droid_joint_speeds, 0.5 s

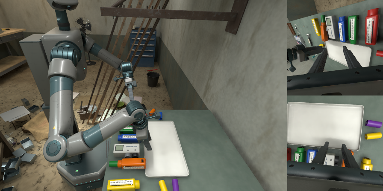R joints -9 51 23 118 -122 97 25, 454 -550 125, 30 4 -95, -25 -96 -12, 47. L joints 54 -5 -73 108 -131 74 -90, 410 -318 209, 4 -69 -72, 16 72 -68, 56. Torso joints 791. Camera 279 -1028 759, 22 81 -54, 97 -24 4

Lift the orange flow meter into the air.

[-0.51, -0.20, 0.47, 0.21, -0.16, -0.18, -0.23, 0.44, 0.00, 0.00, 0.00, -0.01, 0.00, 0.00, -0.01, 0.56, 0.000]
